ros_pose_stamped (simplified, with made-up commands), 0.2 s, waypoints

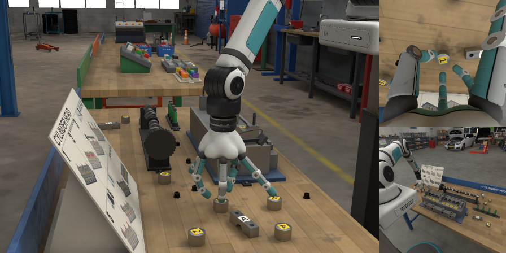R 584 346 50, 0 0 -100, 73 68 0, 47, tips 0 -31 147, 113 -37 129, 19 26 146, -19 26 146, -113 -37 129. Base. Camera 816 1286 466, -16 -95 -26, -99 16 1
pose: {position: {x: 0.5841, y: 0.3464, z: 0.0498}, orientation: {x: -0.397, y: -0.918, z: -0.001, w: 0.001}}
gripper: {position: 0.0472}
thumb: {thumb_x: 0.0000, thumb_y: -0.0315, thumb_z: 0.1465}
index: {index_x: 0.1127, index_y: -0.0371, index_z: 0.1292}
middle: {middle_x: 0.0187, middle_y: 0.0256, middle_z: 0.1465}
ring: {ring_x: -0.0187, ring_y: 0.0256, ring_z: 0.1465}
little: {little_x: -0.1127, little_y: -0.0371, little_z: 0.1292}
base: {forward: 0.0000, left: 0.0000, turn_left: 0.000}

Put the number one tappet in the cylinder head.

pose: {position: {x: 0.5819, y: 0.3465, z: 0.0360}, orientation: {x: -0.397, y: -0.918, z: -0.001, w: 0.001}}
gripper: {position: 0.0369}
thumb: {thumb_x: 0.0000, thumb_y: -0.0249, thumb_z: 0.1465}
index: {index_x: 0.1127, index_y: -0.0368, index_z: 0.1294}
middle: {middle_x: 0.0147, middle_y: 0.0206, middle_z: 0.1465}
ring: {ring_x: -0.0147, ring_y: 0.0205, ring_z: 0.1465}
little: {little_x: -0.1127, little_y: -0.0368, little_z: 0.1294}
